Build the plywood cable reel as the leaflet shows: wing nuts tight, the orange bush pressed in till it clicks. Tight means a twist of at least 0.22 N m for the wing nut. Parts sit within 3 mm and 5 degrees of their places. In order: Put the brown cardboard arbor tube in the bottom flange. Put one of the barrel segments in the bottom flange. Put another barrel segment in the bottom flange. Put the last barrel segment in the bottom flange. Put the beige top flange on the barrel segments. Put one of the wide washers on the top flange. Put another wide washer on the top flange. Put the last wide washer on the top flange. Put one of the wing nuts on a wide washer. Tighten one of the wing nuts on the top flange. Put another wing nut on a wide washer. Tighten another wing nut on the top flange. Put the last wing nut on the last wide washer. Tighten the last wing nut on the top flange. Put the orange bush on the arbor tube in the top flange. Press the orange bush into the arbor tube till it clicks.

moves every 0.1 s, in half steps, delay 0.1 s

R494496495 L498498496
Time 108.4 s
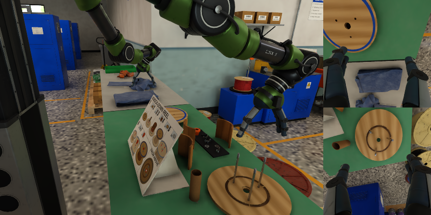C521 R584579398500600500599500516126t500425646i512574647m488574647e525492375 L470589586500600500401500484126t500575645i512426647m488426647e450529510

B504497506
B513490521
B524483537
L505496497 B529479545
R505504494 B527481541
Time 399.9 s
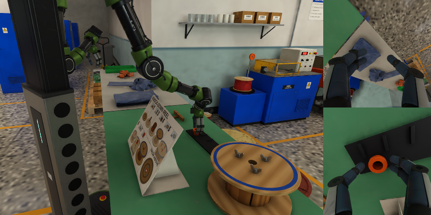C521 R555638519500600500516500401057t500462646i512537646m488536646e488540471 L380560616502597525413489549045t500532646i512469646m488469646e368547521

Rt500504500i500496500m500496500
Rt500505500i500495500m500495500
Rt500505500
Rt500505500i500495500m500495500
Rt500505500i500495500m500495500
Rt500505500i500495500m500495500
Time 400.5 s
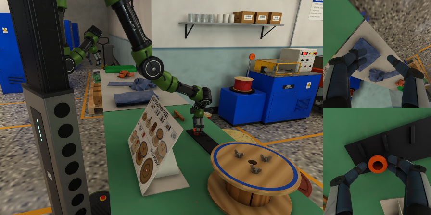C521 R555638519500600500516500401047t500468646i512532646m488532646e488540471 L380560616502597525413489549045t500532646i512469646m488469646e368547521

Rt500506500i500495500m500495500
Rt500506500i500495500m500495500
Rt500500499i500495500m500501500
Rt500504498i500497499m500497499
Rt500509497i500495498m500494498
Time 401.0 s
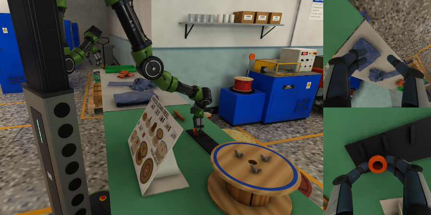C521 R555638519500600500516500401039t500472646i512527647m488528647e488540471 L380560616502597526413489549045t500532646i512469646m488469646e368547521

Rt500511497i500494498m500492498
R498494499t500508498i500495499m500494499
R499474497
R500448494i500494499
R506414472501504498500m500493499
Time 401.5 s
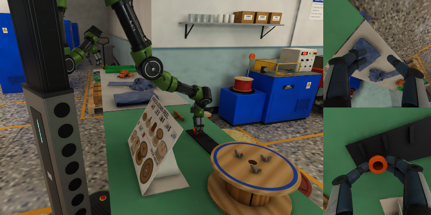C521 R555636519500600500516500401037t500473645i512527646m488528646e487540471 L380560616502597525413489549045t500532646i512469646m488469646e368547521

R513390445500510500500
R523384408500516500500t500509498i500493498m500492498
R530394379500522500500t500510498i500492498m500491498
R536412355498526499500
R541430342497528501500
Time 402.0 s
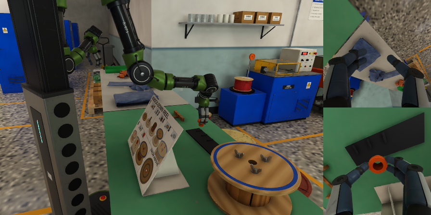C521 R559616504501600501507501400036t500474645i512527646m488527646e478544464 L380560616502597525413489549045t500532646i512469646m488469646e368547521

R543444337497530501500i500492498
R545450333499530502500
R545454333500530500500
R546454331500530500500
R544456330498530499500
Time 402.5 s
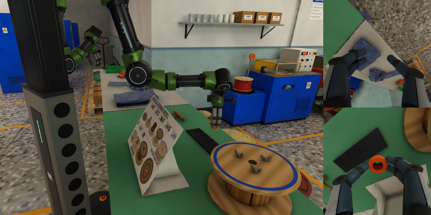C521 R568605472500600501487501401036t500474645i512527646m488527646e479544457 L380560616502597525413489549045t500532646i512469646m488469646e368547521

R544456330497530501500
R544458330497530501500
R545458333498530499500
R544462335498528499500
R542468340498528499500
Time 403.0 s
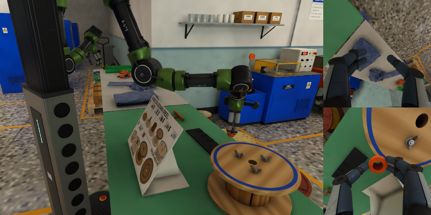C521 R578597438500600501466501406036t500474645i512527646m488527646e488541448 L380560616502597526413489549045t500532646i512469646m488469646e368547521

R540482346498526499500
R536500357500526500500
R528528389500520500500
R517548423498514499500
R507546460
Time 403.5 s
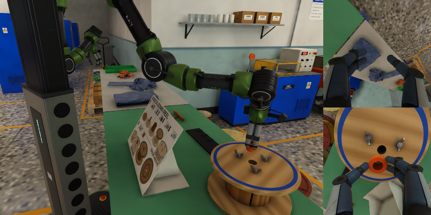C521 R586597410500600501451501413036t500474645i512527646m488527646e500533434 L380560616502597526413489549045t500532646i512469646m488469646e368547521

R501530481
R500514496
hold
hold
hold
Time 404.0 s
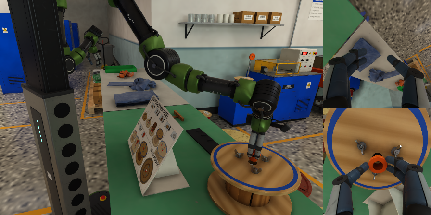C521 R586602406500600500449500414036t500474645i512527646m488527646e502530431 L380560616502597525413489549045t500532646i512469646m488469646e368547521

hold
R498502499
R498506499
R498510499
R498512499
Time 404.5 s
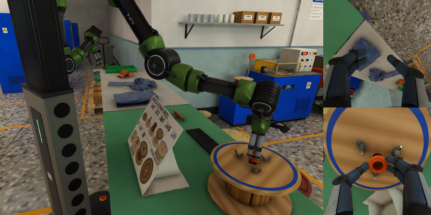C521 R587603406501600500449500414036t500474645i512527646m488527646e503530431 L380560616502597526413489549045t500532646i512469646m488469646e368547521

R497514501
R497514501
R498512499
R498512499
R498512499
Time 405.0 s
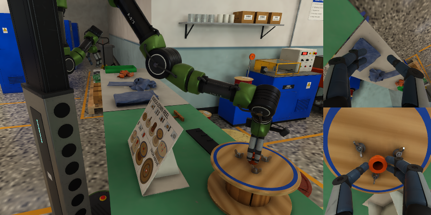C521 R587606406500600500449500414036t500474645i512527646m488527646e503529431 L380560616502597526413489549045t500532646i512469646m488469646e368547521

R496514500
R496514500
R498514499
R498510499
hold
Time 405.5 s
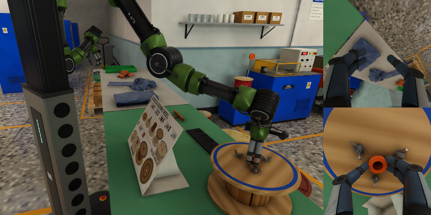C521 R587609406500600500449500414036t500474645i512527646m488527646e504528430 L380560616502597526413489549045t500532646i512469646m488469646e368547521

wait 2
Rt500507498i500494498m500493498
Rt500502500i500498500m500498500
Rt500499500i500501500m500501500
Rt500498500i500502500m500502500
Rt500498500i500503500m500503500
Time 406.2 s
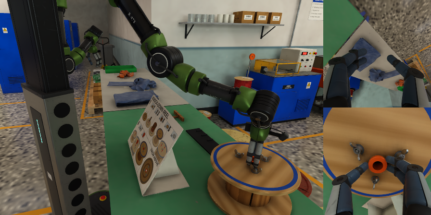C521 R587610406501600500449500414039t500472645i512528647m488528647e505528430 L380560616502597526413489549045t500532646i512469646m488469646e368547521

Rt500498500
R496498500
Rt500498500
R496496500
R496482499502500501500
R496470499
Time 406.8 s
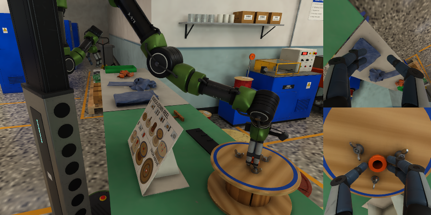C521 R587610406501600500449500414044t500469645i512530646m488531647e505528430 L380560616502597526413489549045t500532646i512469646m488469646e368547521

R494468498
R494476498
R496486500
hold
hold
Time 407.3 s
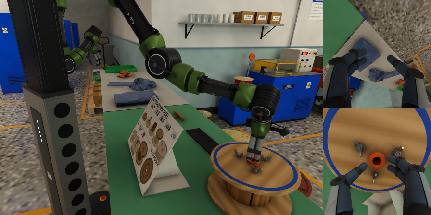C521 R586605406500600501449501414044t500469645i512530646m488531647e503529431 L380560616502597526413489549045t500532646i512469646m488469646e368547521

hold
hold
hold
R496496500
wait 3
Rt500504500i500496500m500496500
Rt500512500i500488500m500488500
Rm500488500
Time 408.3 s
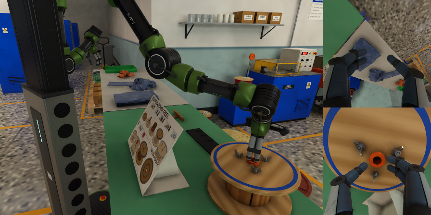C521 R586605406500600501449501414041t500471645i512528646m488529647e503529431 L380560616502597526413489549045t500532646i512469646m488469646e368547521

Rt500511500i500489500m500488500
Rt500508497i500493498m500493498
Rt500502500i500497500m500497500
Rt500508497i500494498m500494498
Rt500517493i500487495m500487495
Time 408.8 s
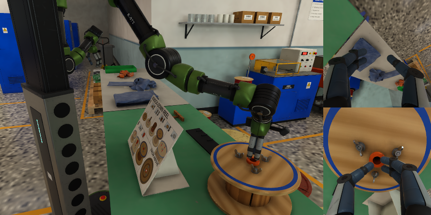C521 R586605406500600501449501414014t500484644i512515646m488516646e503529431 L380560616502597526413489549045t500532646i512469646m488469646e368547521

Rt500502499i500498499m500497499
Rt500494503i500504502m500504502
R496500499
R496508499
R496516499498500499500
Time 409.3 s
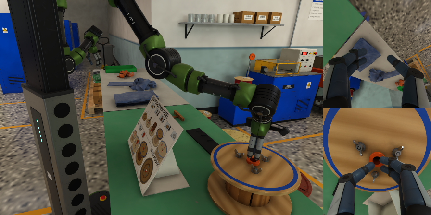C521 R586605406500600501449501414012t500485645i512514646m488514646e503529431 L380560616502597526413489549045t500532646i512469646m488469646e368547521

R498520499
R498520499
R498518499
R496520500
R496524500
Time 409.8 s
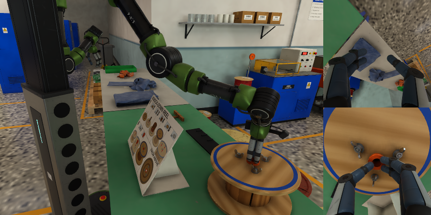C521 R586608406501600500449500414014t500484645i512515646m488515646e504528430 L380560616502597526413489549045t500532646i512469646m488469646e368547521

R496530500499500502500t500499501
hold
hold
R496528499t500503499i500497499m500497499
Rt500507497i500494498m500494498
Rt500510496i500492497m500492497
